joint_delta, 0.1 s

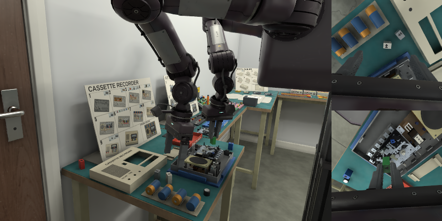R joints 102 3 -127 125 -61 -13 -110, 282 -55 888, 10 -10 -99, 69 72 0, 14. L joints 95 35 -127 123 -64 -20 44, 345 169 873, 9 11 -99, 76 -65 0, 94. Torso joints 790. Base. Camera 63 758 1183, 46 -86 -24, -88 -48 3

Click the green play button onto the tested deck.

R506449495519528468331486
